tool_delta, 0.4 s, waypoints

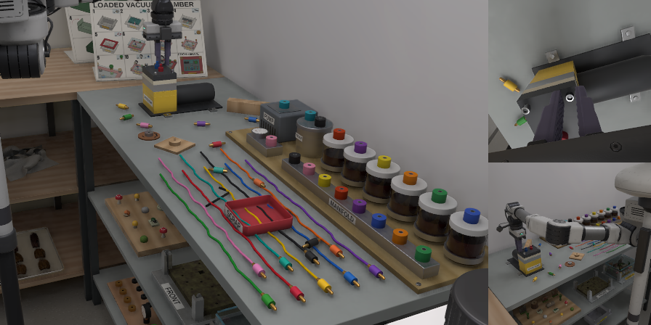R -229 540 1927, 0 100 0, 92 0 40, 16. Base. Camera 680, 2 41 91, 100 -5 0

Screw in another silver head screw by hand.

R500500499500500399500
